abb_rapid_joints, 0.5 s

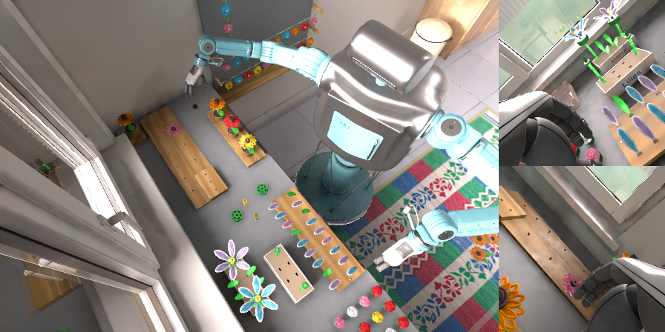R joints -25 52 67 85 76 -76 -32, 292 -693 160, 0 1 -100, 99 -16 0, 46, tips 15 16 124, 24 77 126, 7 77 125. L joints 78 81 -71 128 63 -58 39, 471 312 202, 0 0 -100, -97 25 0, 28, tips 15 -25 124, 24 -68 126, 6 -68 125. Torso joints 229. Base. Camera 880 120 1248, -35 -31 -88, -62 78 -3
T_ROB_R: MoveAbsJ [-25.2,51.8,66.8,84.8,76.5,-76.0,-31.9], vmax, fine, tool0;
T_ROB_R: g_MoveTo 46.2;
T_ROB_R: Set_thumb [15.1,16.1,124.1];
T_ROB_R: Set_index [24.0,77.3,125.7];
T_ROB_R: Set_middle [6.6,77.1,125.1];
T_ROB_L: MoveAbsJ [77.9,81.3,-71.1,128.3,62.6,-58.2,38.8], vmax, fine, tool0;
T_ROB_L: g_MoveTo 27.8;
T_ROB_L: Set_thumb [15.1,-25.4,124.5];
T_ROB_L: Set_index [23.8,-68.0,125.6];
T_ROB_L: Set_middle [6.3,-68.5,125.3];
Set_torso [228.8];
Set_base [0.0,0.0,0.0];

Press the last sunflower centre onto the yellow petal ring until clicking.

T_ROB_R: MoveAbsJ [-15.7,54.5,53.2,61.5,76.4,-62.0,-41.4], vmax, fine, tool0;
T_ROB_R: g_MoveTo 46.3;
T_ROB_R: Set_thumb [15.4,16.1,124.2];
T_ROB_R: Set_index [24.2,76.9,125.8];
T_ROB_R: Set_middle [6.6,77.2,125.1];
T_ROB_L: g_MoveTo 27.6;
T_ROB_L: Set_thumb [15.1,-24.9,124.6];
T_ROB_L: Set_index [23.7,-68.1,125.5];
T_ROB_L: Set_middle [6.3,-68.3,125.2];
Set_base [0.1,-0.1,0.0];
